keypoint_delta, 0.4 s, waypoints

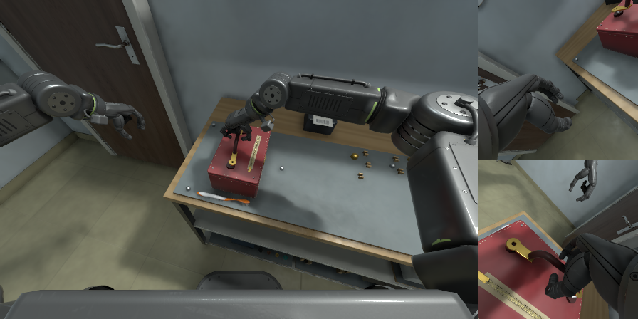R -8 394 388, 1 100 3, -98 0 21, 17, tips 14 17 90, 14 60 91, 6 35 58, -8 34 52, -17 32 47. L -319 363 392, 0 100 0, -35 0 -94, 36, tips 13 -15 104, 20 -63 106, 5 -63 105, -8 -34 55, -18 -32 50. Base. Head 0 52. Camera 1307, 0 79 61, 100 0 0

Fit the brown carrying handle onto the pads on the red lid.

R500502500505500499496500501t500501500i500501500m500503505r500500503l500500502 L500500501498501495502501503t500500500m500501500r500500500l501500499 B500500500
